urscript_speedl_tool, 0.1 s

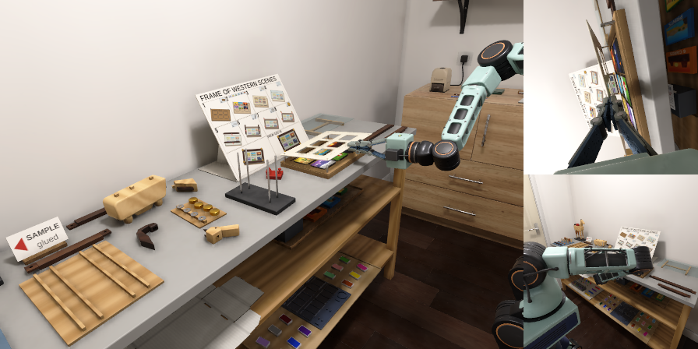R 281 414 1092, -75 9 66, 7 100 -6, 1. Base. Camera 477, -3 41 91, 100 6 0

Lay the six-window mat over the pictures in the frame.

speedl(in_tool([-0.003, 0.000, 0.011, 0.00, 0.00, 0.00]), a=5)
rq_move(254)
set_base([0.000, 0.000, 0.00])
